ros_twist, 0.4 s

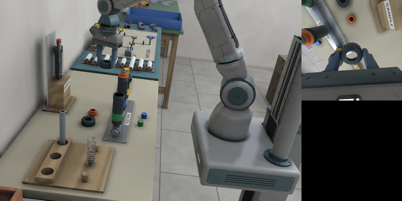R 539 -202 1022, 0 1 -100, 92 -39 -1, 53. Camera 390 1003 1469, -3 -90 -44, -99 -2 12

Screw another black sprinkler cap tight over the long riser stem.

twist: {linear: {x: -0.083, y: 0.086, z: 0.080}, angular: {x: 0.01, y: 0.00, z: 0.72}}
gripper: {position: 0.047}
